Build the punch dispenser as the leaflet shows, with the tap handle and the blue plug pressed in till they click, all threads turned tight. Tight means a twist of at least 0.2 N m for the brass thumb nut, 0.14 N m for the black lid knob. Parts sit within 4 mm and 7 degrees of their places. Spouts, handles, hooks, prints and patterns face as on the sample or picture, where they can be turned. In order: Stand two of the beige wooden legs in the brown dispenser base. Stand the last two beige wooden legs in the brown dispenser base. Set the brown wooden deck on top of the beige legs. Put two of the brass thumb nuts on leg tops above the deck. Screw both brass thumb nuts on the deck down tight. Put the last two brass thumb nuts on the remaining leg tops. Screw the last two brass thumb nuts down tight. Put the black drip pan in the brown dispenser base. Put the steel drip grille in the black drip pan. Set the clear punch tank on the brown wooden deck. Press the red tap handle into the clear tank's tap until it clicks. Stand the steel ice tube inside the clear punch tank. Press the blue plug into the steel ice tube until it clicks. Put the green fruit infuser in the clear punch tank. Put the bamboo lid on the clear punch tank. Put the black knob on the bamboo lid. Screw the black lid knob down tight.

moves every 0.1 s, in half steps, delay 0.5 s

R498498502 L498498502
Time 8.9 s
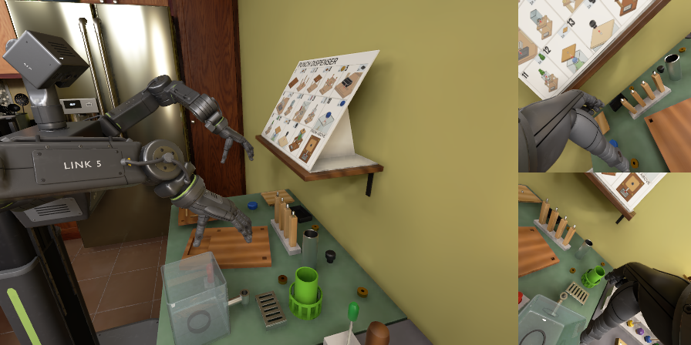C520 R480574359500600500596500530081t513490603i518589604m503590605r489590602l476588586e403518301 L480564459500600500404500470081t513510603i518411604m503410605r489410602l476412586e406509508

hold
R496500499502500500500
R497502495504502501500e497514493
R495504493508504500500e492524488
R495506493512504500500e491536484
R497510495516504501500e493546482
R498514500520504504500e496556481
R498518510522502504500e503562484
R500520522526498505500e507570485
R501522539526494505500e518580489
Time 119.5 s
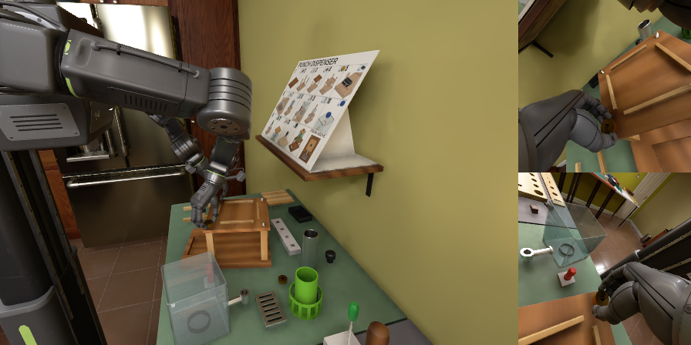C520 R462596409506600506429509430021t513523604i519557605m505557605r492534554l482533549e485508365 L460595449492600497406491466021t513477604i520444605m505443605r492466554l482467549e403529505

R500498500502626500500r500500498l500501498e506494416 L498500498498594500500t500483494i499509497r500500498e527440517
R500498500502620500500t503518495i499492498m500490497r500501498 L498498498498584500500r500500498l500499498
R500498500502610500500l500501498 L498500498500576500500r500499498
R500500500502600500500 L498498498500568500500
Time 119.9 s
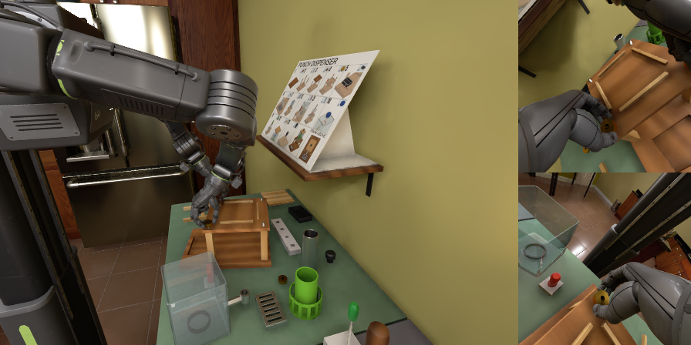C520 R461596409509600502403509478020t512524604i520556605m505557605r492534551l483533547e487510355 L460595448491600501400491501019t514477604i520445605m505444605r492466552l483466546e402523508

R498500500502594500500 L498498500500562500500
R496498499502592502500t503518494r499501499l500501499 L500500500500556500500e557450488
R496498499502590502500 L500500500500558500500t499489498i499505499m501505499r499499499l500499499e552462485
R498500500502588500500 L500500500500562500500e539480485
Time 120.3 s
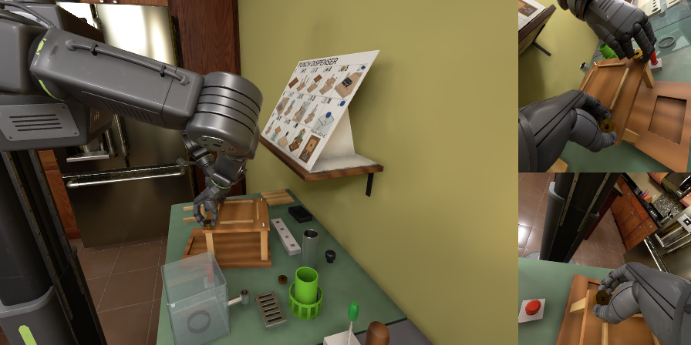C520 R461596409508600495413510548019t512524604i520555605m505557605r492534549l482534545e488510340 L460595448492600505417491555019t513477604i520446605m505445604r492466549l482466544e405513512

R500500500502588498500 L498500498500568500500t499487496i498506498m500506498e525500488
R502500498502592498500 L496500497500572500500t500484495i498508498r500499499
R502500498500598498500 L497500495500580500500t500482494m500508497
R504500499500608498500 L495500495498592502500
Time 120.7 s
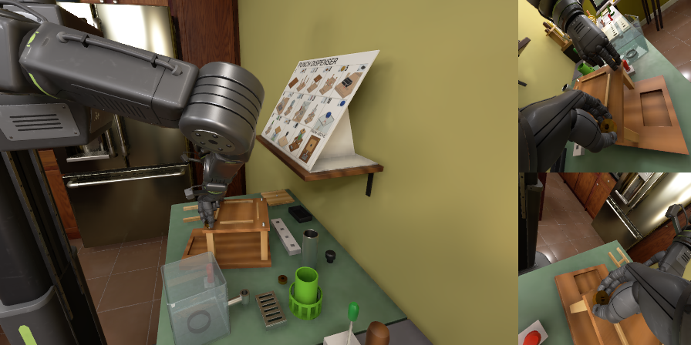C520 R461596409505600491453510588019t512524604i520555605m506556605r492535548l482534543e488509333 L460596448495600507443491582019t513477604i520446605m505445604r492465548l482466543e414504511

R504500499498618498500e442582503 L496500497498606502500e542522469
R503500496500620498500e449574523 L494500497498620502500i499509497
R501498496500590498500 L496500497500628500500
L496500497500632502500
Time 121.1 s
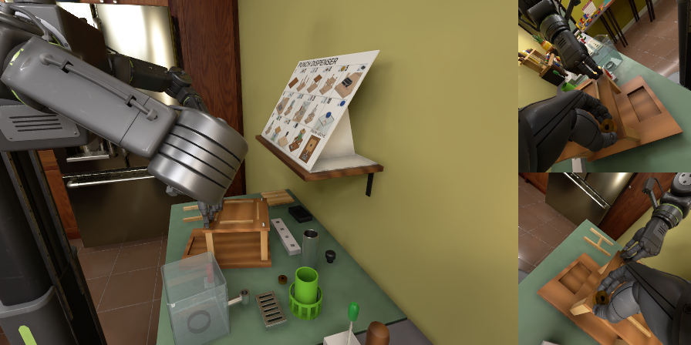C520 R461596409499600491501509600019t512524604i520555605m506556605r491535547l482535543e481522323 L460595449498600509476490597020t513477604i520446605m505444605r491464547l482465542e419502509

L496500497500632502500e575498437
Rt502512497i499495499m499493498r500501499 L496500499502626502500
L496498499502590500500
L496498499502550500500
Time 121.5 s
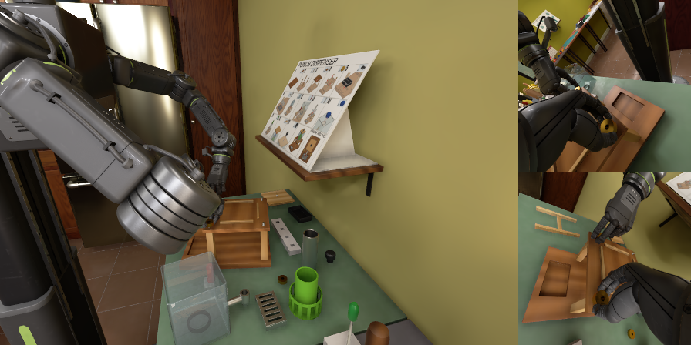C520 R461596409494600493560509580019t512524604i520555605m506556605r491535547l482535543e471536322 L460595449503600508533491594019t513477604i520446605m505444605r491464547l482465542e425506505

Rt502512496
R498500500 Lt498488497i499505499m500505499
L498500500
Lm500505498
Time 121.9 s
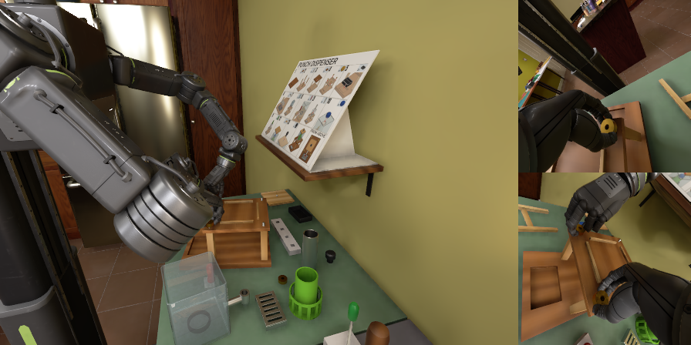C520 R461596409493600495576509565019t513524604i520555605m505556605r491536547l482535543e468540323 L460596449508600503588491547019t513477604i520446605m505444605r491464547l482465542e436506496

Lm500506498
Rt501506499i499497500m500497499 L498500498t500494499i499503499m500503499
Rt499500500i500499500m500499500 L498498498t501500500i500501500m500500501
Rt500499500i500501500m500501500 L499498496t500501500i500499500m500499500
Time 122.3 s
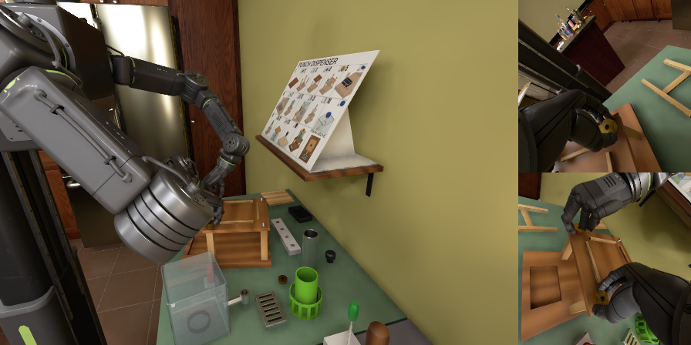C520 R461596409493600495576509565019t513524604i520556605m505556605r491536547l482535543e468540323 L460595449508600502596491527019t513477604i520446605m505444605r491464547l482465542e439506493

R498500498t500499500i500502500m500502500 Lt500501500i500498500m500498500
R498492498500492500500t500498500i500503500m500503500 L498492498500492500500t499502500i500497500m500497500
R500478498500480500500t500498500i500503500m500503500 L498480498500480500500t499503500i500497500m500497500e494486511
R500474500500452500500t500493500i500507500m500506500r500499503l500499503 L496476497500452500500t500507500i500492500m500493500r500501503l500501503e479484526
R498482500500418500500 L496482497500418500500e462490540
R498490502500388500500r500498506l500498505 L498492498500392500500i499495500m500496500r500502506l501502505e446500549
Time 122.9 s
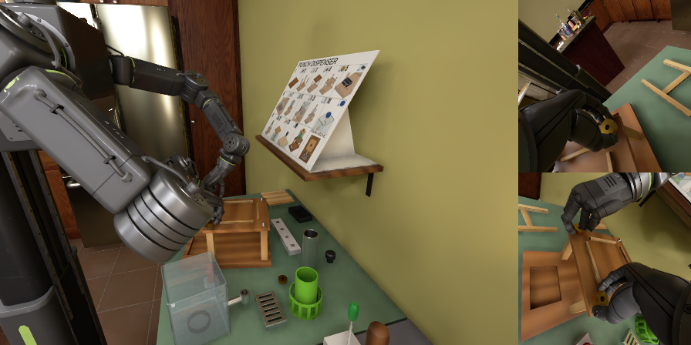C520 R462596409493600495576509565022t512522604i520556605m505557606r491536547l482535543e468540323 L460595448508600502596491527022t513479605i521445606m505443606r491464547l482465542e439506493

R496496501500374500500l500500503 L500496498500378500500r500501503l500501502e437498553
R496496499502368502500r500500503 L500498498498372500500
R496496499502366502500t500499500r500500502l500500501 L500498500498370500500r500500502l500500501e434490548
R500496498502370502500r500500502l500500501 L500498500498374500500
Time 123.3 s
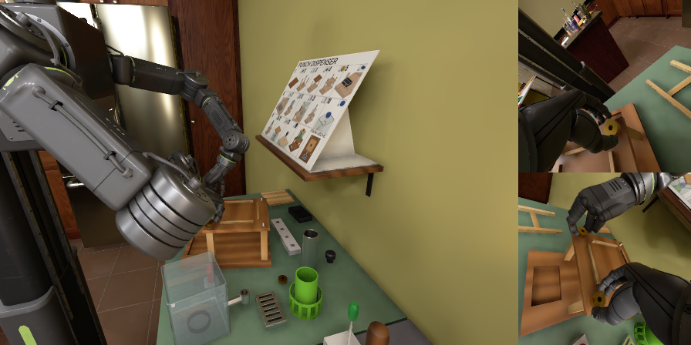C520 R462593409494600494568509573028t512520604i520560605m505561605r492536547l482535543e471537322 L460593448508600503592491537029t512482605i521440606m505439606r492464547l482465543e438504495

R506496499502378500500e548398593 L500498500498382500500e451482531
R510496500502382500500l501500501e521456569 L498498498498390500500r500500502l500500501e446500528
R504496501502378500500r500500501 L498498498498396498500l500500501e442516526
R496494499502370502500 L497496493498398498500l500500501
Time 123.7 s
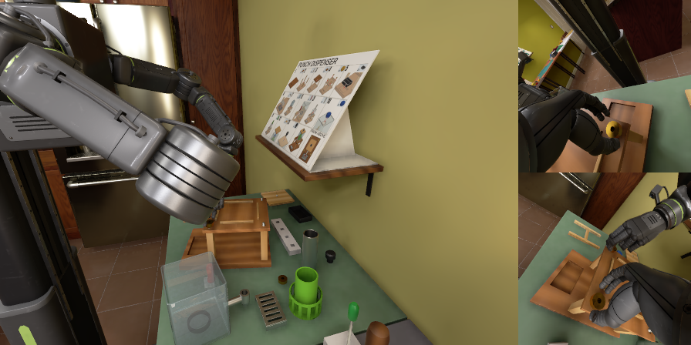C520 R461593409499599490507510599037t512515604i520565605m505564605r492534553l481534548e480522322 L460592448504600508551491586038t513486605i520435605m505435606r492466552l482467547e428504503

R492494499501366504500 L497496493498400500500r500500501l501500501
R492496499501364504500l500499501e492516584 L500498498498400498500
R496498499502364502500e491506592 L502498500500392498500l501500501
R498498498500366502500e489490602 L504498503500382498500
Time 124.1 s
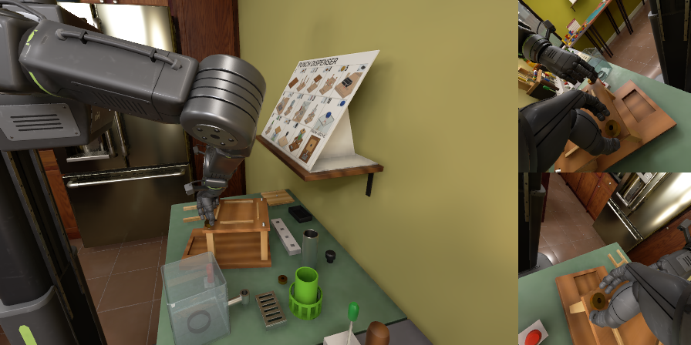C520 R462593409506599492439511578038t512514604i520565605m505564605r492534555l481534549e489506335 L460592449498600510484490598038t513486605i520435605m505435606r492466554l482467548e419501509

R499498496500366500500 L504498503501372496500
R501498496498378500500 L502498502501370496500
R501500496498416500500e487490559 L500498500501374496500e513564464
R501500496 L500498500502392498500
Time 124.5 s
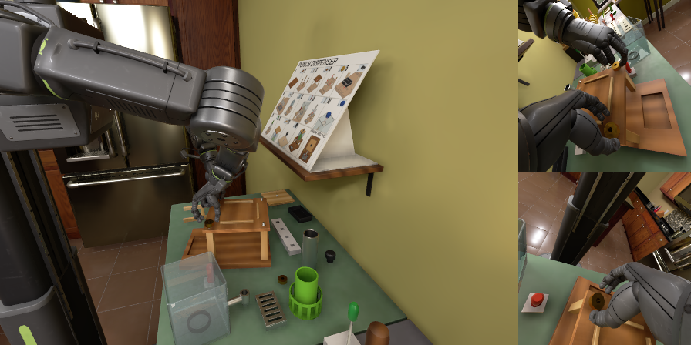C520 R462592409509600498402509515038t512514604i520565605m505564605r492534555l482533549e488509346 L460592448493600507433490574038t513486605i520435605m505435606r492466555l482467549e408509513

L500498498502428498500
hold
hold
hold
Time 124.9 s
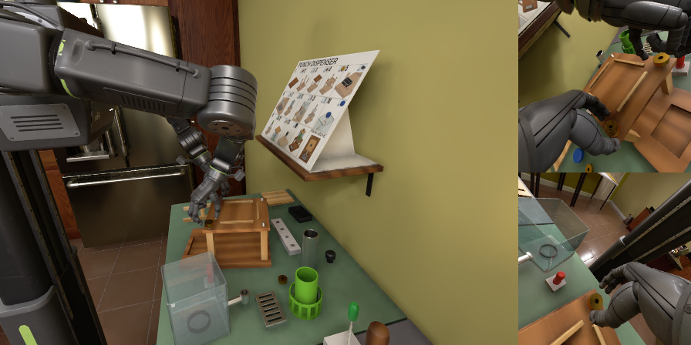C520 R461592409507600506418509444038t512514604i520565605m505564605r492534555l482533550e486508361 L460592448490600501401490514038t513486605i520435605m505435606r492466556l482467550e401521510

hold
hold
hold
R498514498t500504500i500496500m501496500 L498514498t500496500i500504500m500505500
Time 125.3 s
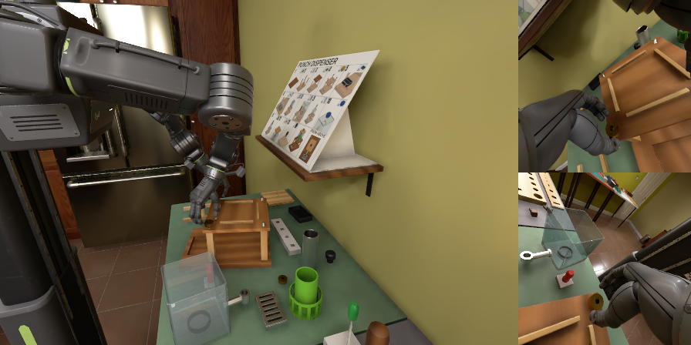C520 R462592409506600506430508429038t512514604i520565605m505564605r492534555l482533550e485507365 L460592448492600497406491467038t513486605i520435605m505435606r492466556l482467550e404528506

R496526497502500498500t500510500i500490500m501490500 L496528497t500490500i500510500m500510500
R496524497t500503500i500497500m500498500 Lt500488500i500512500m500512500
Rt501508499i499496499m500496499r500500499l500500499 Lt500495499i500503499m500503499
R498502498t500499500i500496500m500496500r500499500l501500500 L498500498t501490497i499504498m500504497r500500498l500500499
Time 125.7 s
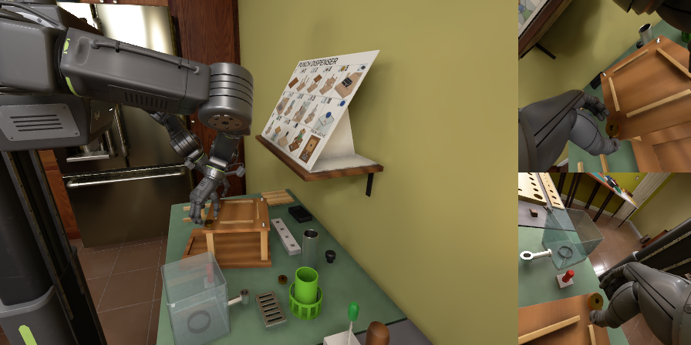C520 R461592409506600506430508429038t512514604i520565605m505564605r492534555l482533550e485507365 L460592448492600497407491465038t513486605i520435605m505435606r492466556l482467550e404528505

R498498498500508500500t500503499i500497499m500497499r500499500 L498500498500504500500t502483494i499506497m500505496l500500498
R498498498500544500500t501509498i500495499m500495498r500500499l500500499 L498498498500520500500i499508498m500507497r500500497
R498500498500584500500t502518495i499493498m499493497r500500497l500500498e512508447 L500498498500544500500t501484495i499510498m500508498l500500498
R498500498502614500500t502518495i499492498 L501498496500574500500r500500498l501500498
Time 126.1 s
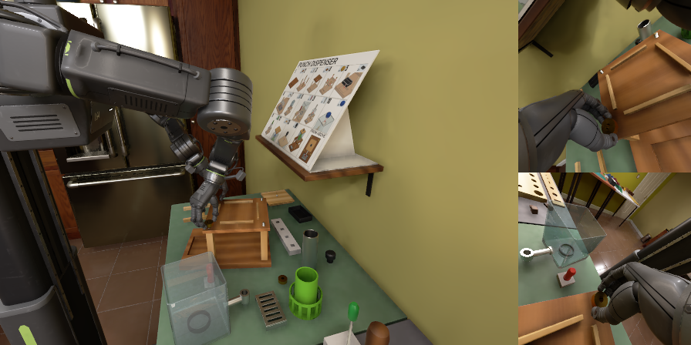C520 R461595409506600506430509429026t512520605i520558606m505559606r492534555l482533550e485509365 L460595448492600497407491465022t513478605i520444606m505444606r492466556l482467550e404529504

R498498498502626500500t502517495i499492498m499491497l501500498e516504416 L499498496500598500500r500500498e496440534
R498498500502632502500i499491498r500500498l501501498 L499498496500608500500r500500498l500500498
R498498500502632502500t502517495r500500498e510494414 L498498498500606500500
R500500500502626502500m500491497r500500498l500500498 L498498498498596500500t502484495r500500498l500500498
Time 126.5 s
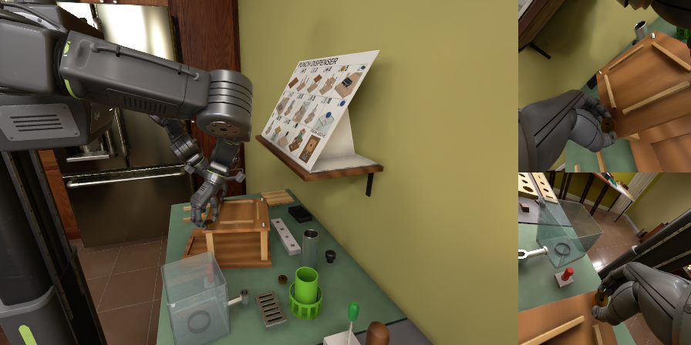C520 R461596409507600506421509439021t512522604i520556605m506556605r492533555l482533549e485509364 L460596448491600497405491471019t513476603i520443605m505444604r492466553l482467548e403529505

R500498500502618500500r500500498l500500498 L498498498498584500500
R500500500502610500500 L498498498498574500500
R500500500502600500500r500501498l500501498e503484462 L498498498500568500500r500499498l500499499
R498500500502596502500e494510454 L498498498500562500500
